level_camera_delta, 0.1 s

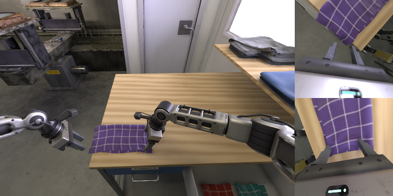R -3 544 299, -32 95 -1, -2 0 100, 86. L -287 512 260, 38 92 8, 51 -13 -85, 44. Base. Head 0 43. Camera 1361, 0 68 73, 100 0 0

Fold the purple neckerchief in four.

R503502500500500500500 L492499505492489489503
